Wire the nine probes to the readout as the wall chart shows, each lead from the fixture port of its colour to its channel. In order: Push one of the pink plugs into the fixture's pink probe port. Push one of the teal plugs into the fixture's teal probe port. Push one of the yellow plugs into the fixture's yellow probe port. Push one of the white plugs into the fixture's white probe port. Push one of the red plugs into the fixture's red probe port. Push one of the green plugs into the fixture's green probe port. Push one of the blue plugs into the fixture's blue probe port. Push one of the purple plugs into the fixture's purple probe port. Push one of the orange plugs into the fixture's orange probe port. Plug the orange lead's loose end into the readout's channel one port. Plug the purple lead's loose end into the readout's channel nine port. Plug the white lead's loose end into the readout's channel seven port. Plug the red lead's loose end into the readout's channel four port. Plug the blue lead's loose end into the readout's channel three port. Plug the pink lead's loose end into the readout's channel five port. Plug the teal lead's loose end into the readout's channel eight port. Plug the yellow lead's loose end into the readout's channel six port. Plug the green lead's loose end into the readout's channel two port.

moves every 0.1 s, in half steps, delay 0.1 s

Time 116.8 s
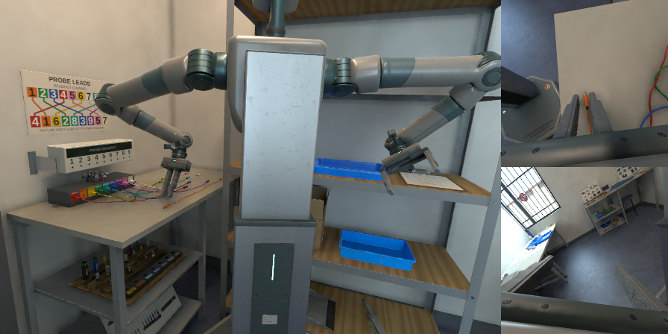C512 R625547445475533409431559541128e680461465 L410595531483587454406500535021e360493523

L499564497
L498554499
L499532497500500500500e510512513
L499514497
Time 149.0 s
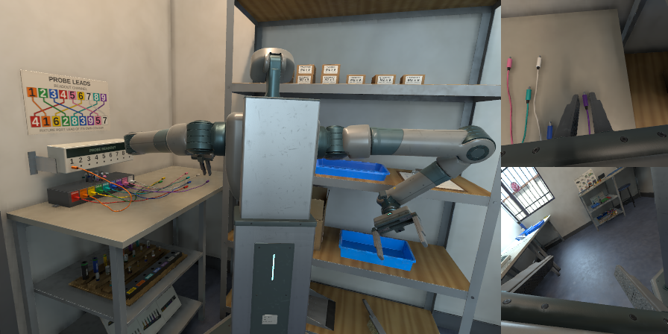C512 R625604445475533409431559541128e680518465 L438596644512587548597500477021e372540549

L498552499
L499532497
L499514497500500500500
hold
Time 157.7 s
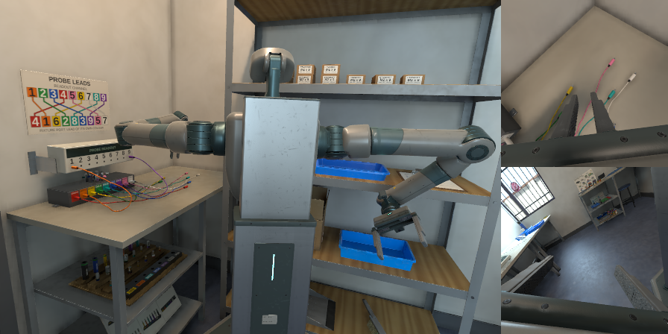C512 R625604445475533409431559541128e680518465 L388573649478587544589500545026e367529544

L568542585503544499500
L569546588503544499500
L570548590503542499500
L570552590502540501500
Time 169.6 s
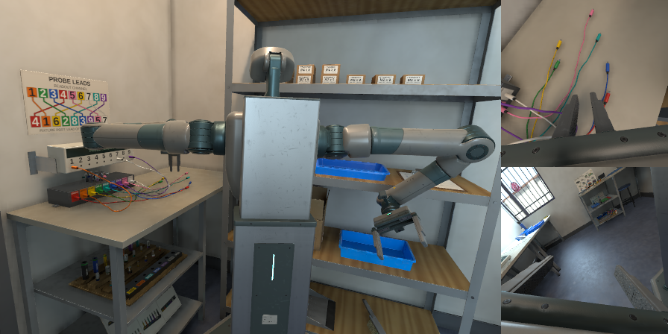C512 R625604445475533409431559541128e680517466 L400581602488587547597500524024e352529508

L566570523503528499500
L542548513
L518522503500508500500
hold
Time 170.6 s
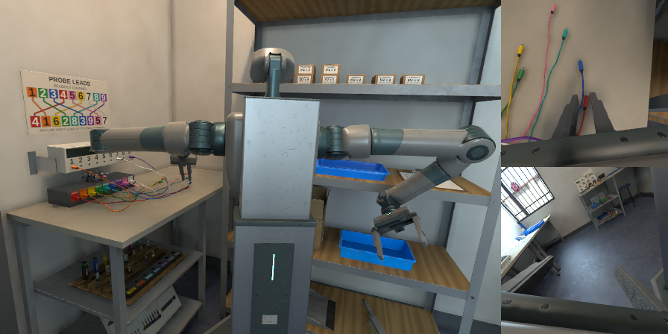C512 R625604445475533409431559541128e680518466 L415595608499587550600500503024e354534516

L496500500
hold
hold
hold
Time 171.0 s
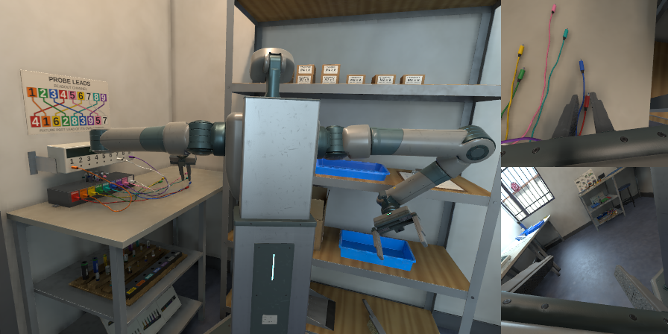C512 R625604445475533409431559541128e680518466 L414595608499587549600500503024e354534516

L499506497502512501494
L500514496503524499500
L500520496503534499500
L502520496501536498500
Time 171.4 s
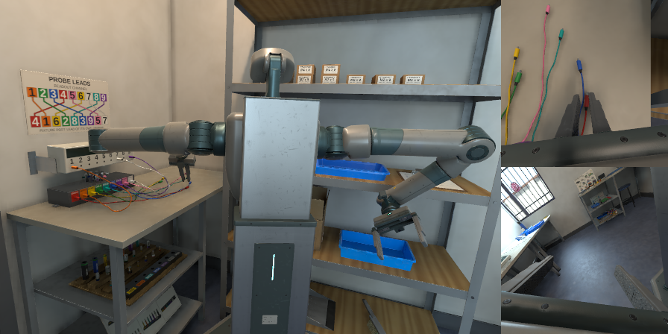C512 R625604445475533409431559541128e680518466 L414597608503587550600500494018e353533514

L503524497500534500500
L505528498500530500500
L503532497
L504532495
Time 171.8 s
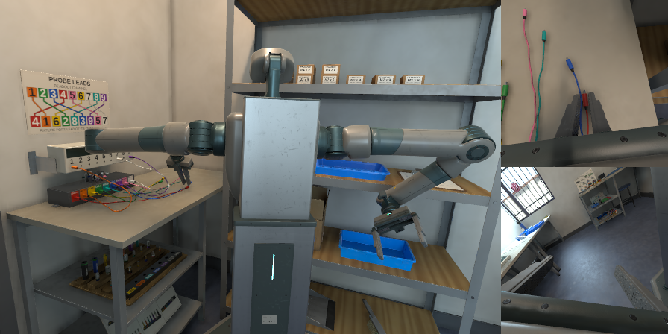C512 R625604445475533409431559541128e680518465 L415601608512587549597500476018e352534510

L516522492
L529510488
L528504490
L516506494
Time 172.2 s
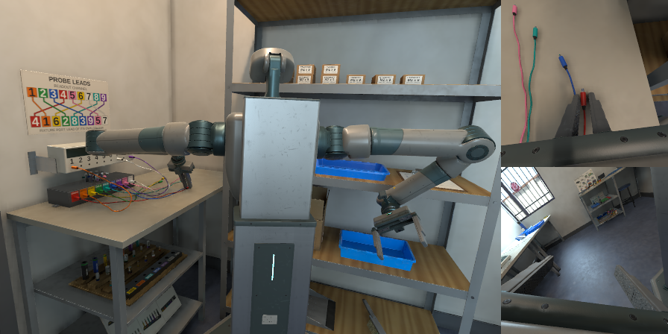C512 R625604445475533409431559541128e680518466 L418606606514586548596500473018e353535510

hold
L501502498500502500500
hold
hold
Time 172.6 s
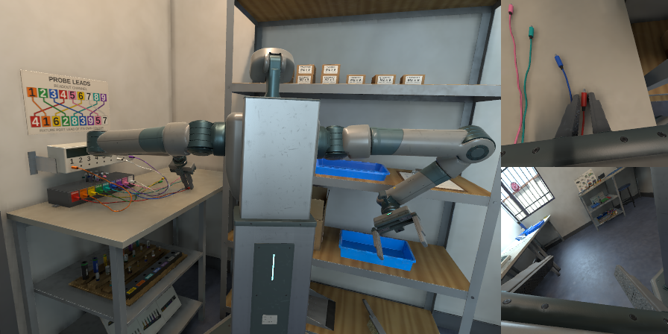C512 R625604445475533409431559541128e680518466 L419607606514587548596500472018e353536511

hold
hold
hold
hold
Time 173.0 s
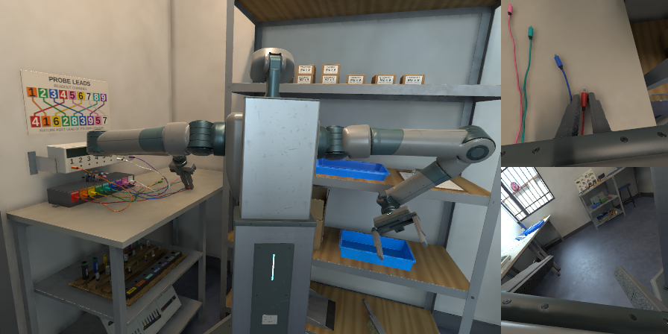C512 R625604445475533409431559541128e680518466 L419606606514587548596500472018e353536511

L498500499500500500481
hold
hold
hold
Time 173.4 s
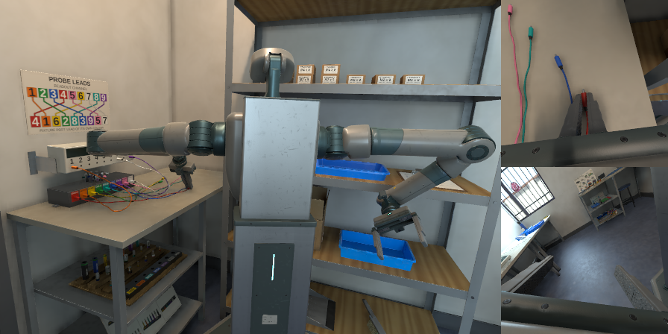C512 R625604445475533409431559541128e680518466 L419606606514587548596500472011e353536511

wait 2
L489468489500494500500
L476436479500486500500
L456410464502474501500
L437408449500466500500
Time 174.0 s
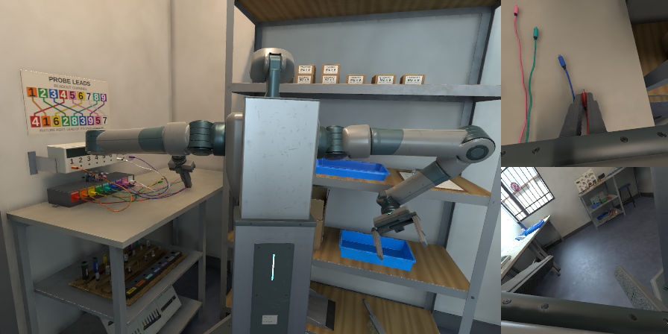C512 R625604445475533409431559541128e680518466 L417602605513587549597500475010e352534509

L424416442500458500500
L420428438498456499500
L418440437498454499500
L419446440498454499500
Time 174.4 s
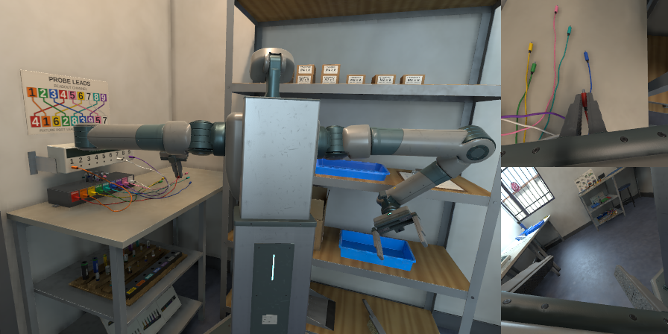C512 R625604445475533409431559541128e680518466 L405587596501586550600500498010e350528497

L419452440497452501500
L421456441497452501500
L421458441498452499500
L423462441500454500500
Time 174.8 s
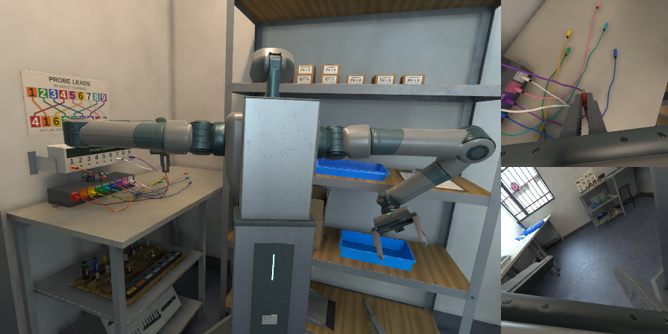C512 R625604445475533409431559541128e680518466 L391578585487587548596500527010e349523485

L421464441500454500500
L421466441497454501500
L418468442498452499500
L416470441498452499500e504494454
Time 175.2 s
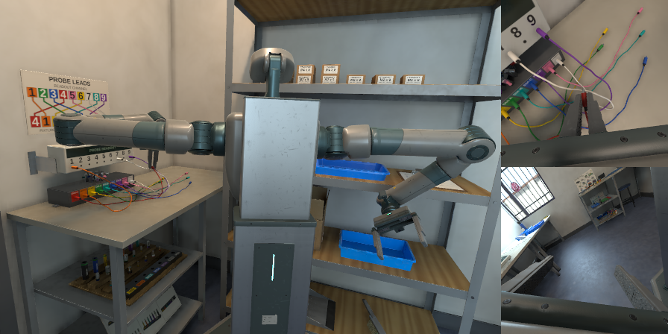C512 R625604445475533409431559541128e680518466 L377572574475587542585499553010e350520474

L413472439500454500500e508496451
L411472439500454500500
L405474438497454501500
L398476438498454499500
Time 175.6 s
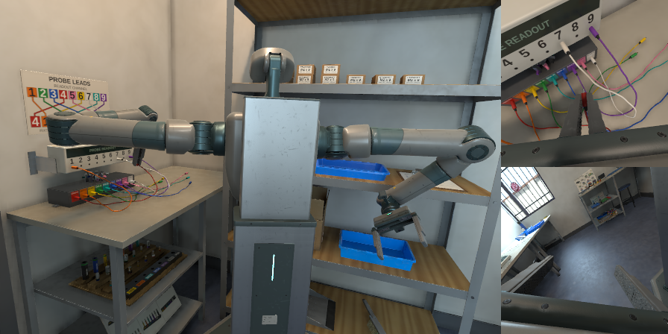C512 R625604445475533409431559541128e680518466 L364567565466588534569499573010e351519465

L390482441498454499500
L386490446500458500500e509498463
L393502461499468502500
L408512476499478502500
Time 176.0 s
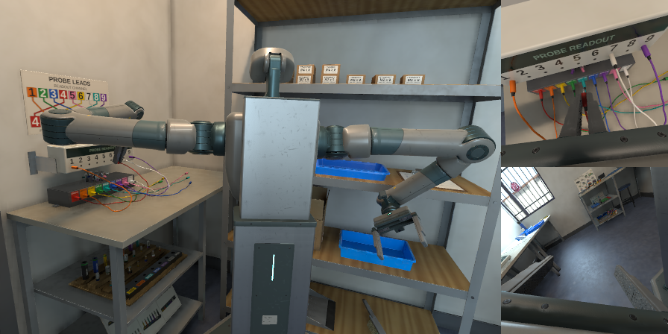C512 R625604445475533409431559541128e680518466 L343564553458588521543499590010e353517458

L441512490
hold
hold
hold
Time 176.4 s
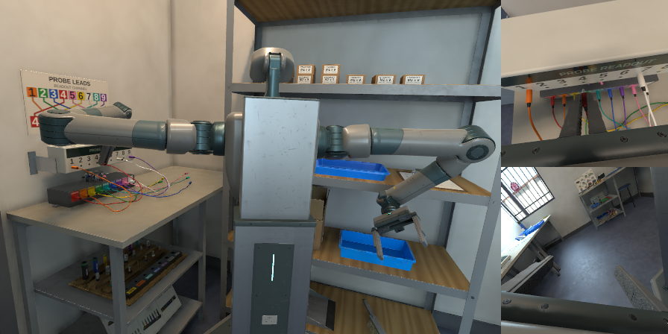C512 R625604445475533409431559541128e680518466 L331566550456588516534500594010e353517456

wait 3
L502500501
hold
hold
L502498501
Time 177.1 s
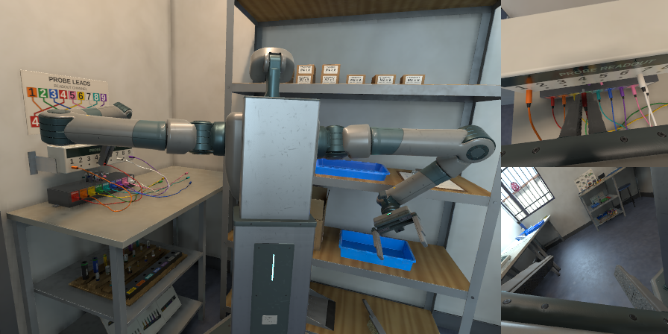C512 R625604445475533409431559541128e680518466 L331566550455588516534500594010e353517456

hold
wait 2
L492496503
L484494508
L474496511
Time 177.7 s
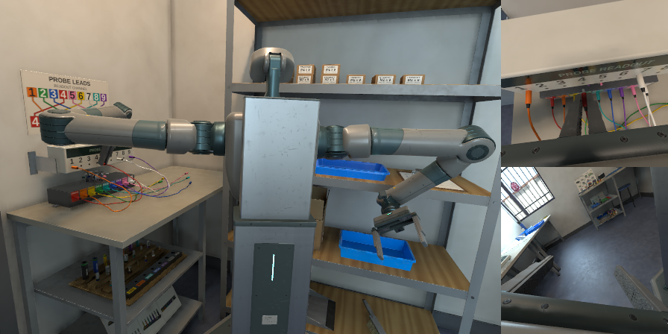C512 R625604445475533409431559541128e680518466 L331565551456588516534500594010e353517456

L471498512499500502500
L469498511
L469498511
L472498510
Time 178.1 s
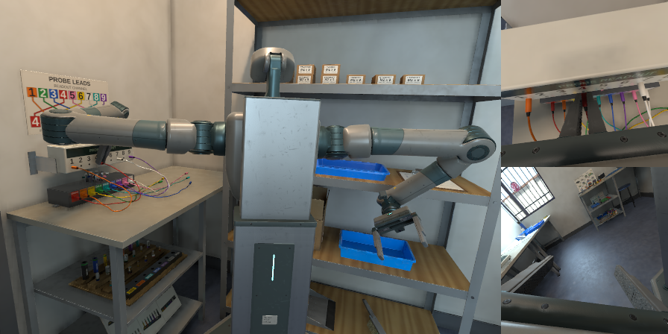C512 R625604445475533409431559541128e680518466 L327565552456588516534500594010e352517458

L478500506
hold
hold
L493498501
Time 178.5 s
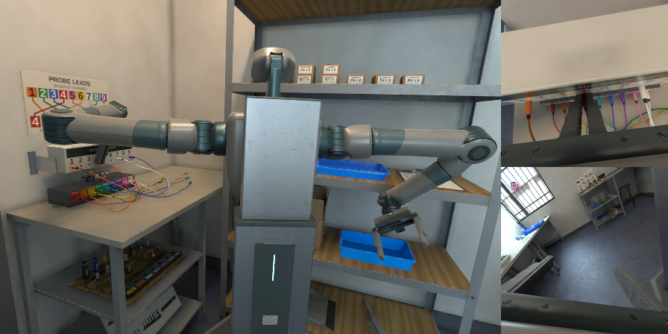C512 R625604445475533409430559541128e680518466 L326565553457589515534500594010e352518459

L503498499
L505498498
hold
hold
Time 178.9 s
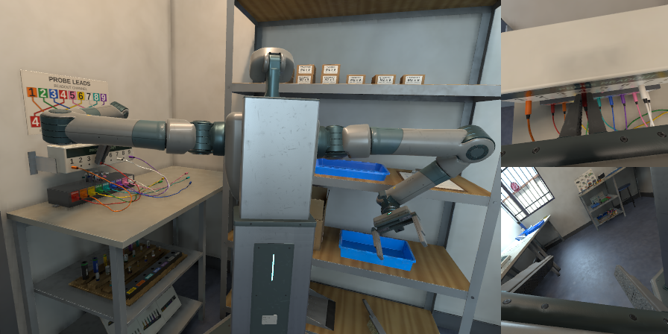C512 R625604445475533409431559541128e680518466 L326565553455588516534500594010e352517458

hold
L503498497500500500511
hold
hold
hold
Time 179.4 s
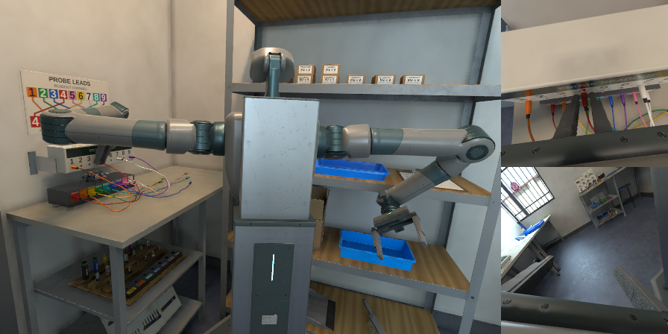C512 R625604445475533409431559541128e680518466 L326565553455588516534500594021e352517458

L505486498
L516462494
L537452505500502500500e495510517
L565458527500506500500
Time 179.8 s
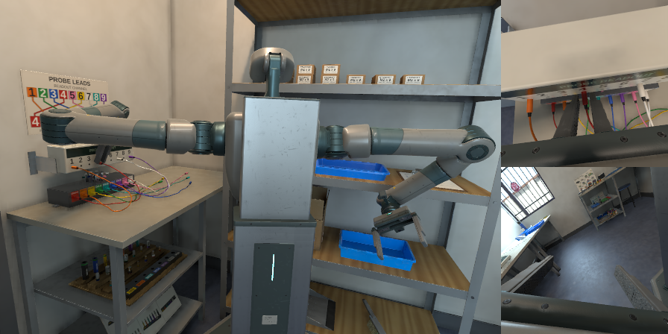C512 R625604445475533409431559541128e680518466 L327564552455588516534500594021e353517458

L584478553500514500500
L593500572500522500500
L596516582500530500500
L596524586500534500500
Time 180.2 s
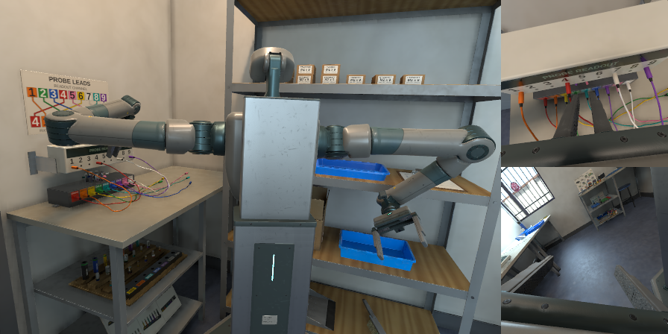C512 R625604445475533409431559541128e680518466 L340558560456588519541500591021e351519467

L595528588500538500500
L593530589502540501500
L593532589502542501500
L592534586502542501500
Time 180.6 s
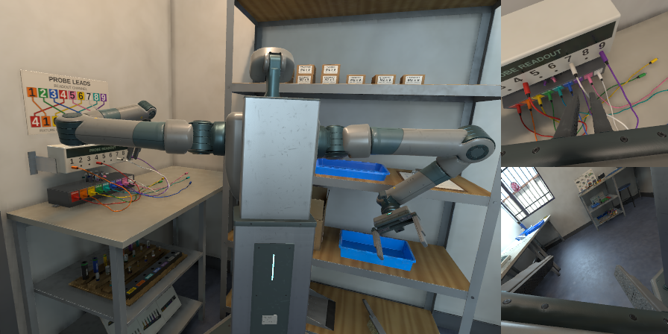C512 R625604445475533409431559541128e680518466 L356563576461588529560501580021e349521481

L592536586500544500500
L592536586502544501500
L590538586503544499500
L590540586503544499500
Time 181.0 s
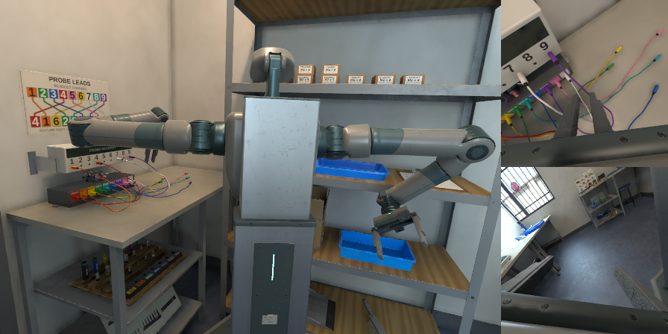C512 R625604445475533409431559541128e680518466 L373569592469587538579501562021e350524495

L588542585503544499500e516520576
L591542584502542501500e519522579
L589542583502540501500e521524578
L589546583502540501500e524528577
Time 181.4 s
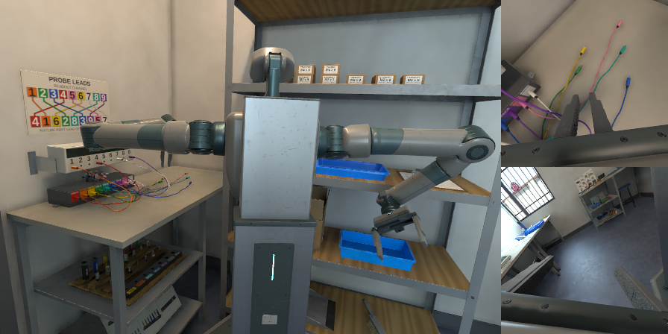C512 R625604445475533409431559541128e680518466 L388577608480587545592501539021e352528509

L587548582503538499500
L586552580503534499500
L579556575503528499500
L570560566502522501500
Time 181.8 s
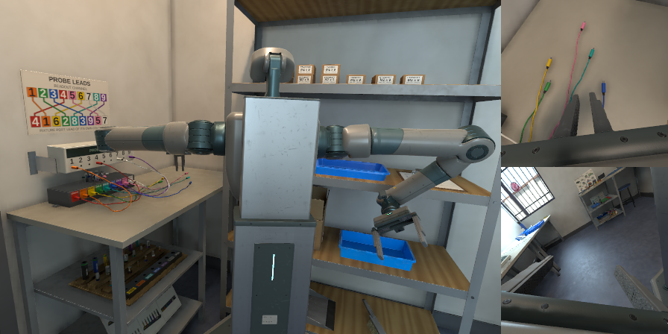C512 R625604445475533409431559541128e680518466 L404586623491587549599500516021e357534524

L552552548500514500500
L526530526
L508510508
L501500498503500499500
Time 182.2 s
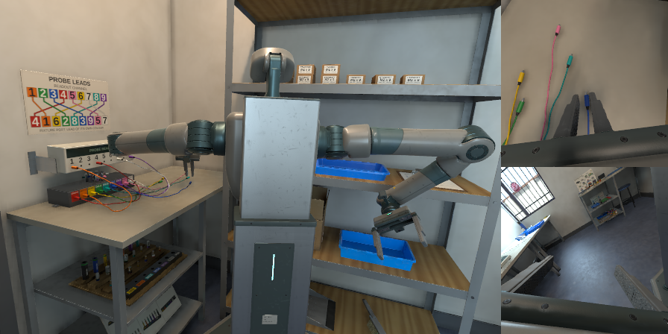C512 R625604445475533409431559541128e680518466 L414595633496587549600501506021e362539534

hold
hold
hold
hold
hold
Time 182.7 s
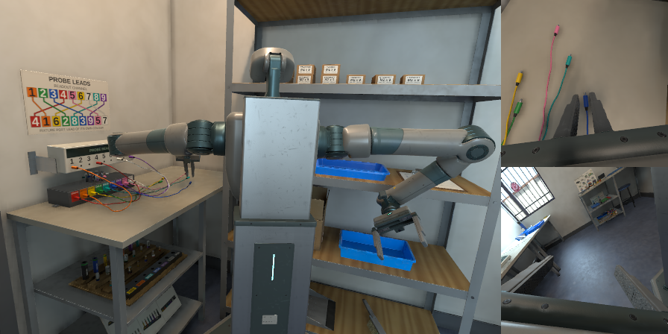C512 R625604445475533409431559541128e680518466 L414596633497586550600500506021e362539533

L496496498
hold
hold
L499498497
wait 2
L502526496500506500500
